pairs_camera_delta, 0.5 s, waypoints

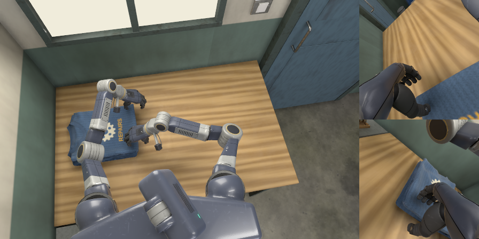R -206 116 1289, -11 40 91, -98 8 -16, 61, tips 15 9 125, 21 85 126, 4 85 125, -13 85 121, -28 86 109. L -237 -64 1367, -13 40 91, -97 14 -20, 60, tips 15 -9 124, 21 -85 125, 4 -84 125, -13 -85 122, -27 -87 109. Base. Camera 1314, 2 -39 -92

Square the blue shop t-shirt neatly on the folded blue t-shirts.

R: position x=+3 y=-14 z=-37 rotation rx=-0.7 ry=+1.3 rz=+2.2 grip=+1 thumb thumb_x=+0 thumb_y=+0 thumb_z=+0 index index_x=+0 index_y=+1 index_z=+0 middle middle_x=+0 middle_y=+0 middle_z=+0 ring ring_x=+0 ring_y=-1 ring_z=+0 little little_x=-1 little_y=+0 little_z=+0 | L: position x=-5 y=-16 z=-41 grip=-1 thumb thumb_x=+0 thumb_y=+1 thumb_z=-1 index index_x=+0 index_y=+0 index_z=+0 middle middle_x=+0 middle_y=-1 middle_z=-1 ring ring_x=+0 ring_y=+0 ring_z=+0 little little_x=+0 little_y=+0 little_z=+0 | base forward=+0 left=+0 turn_left=+0.0
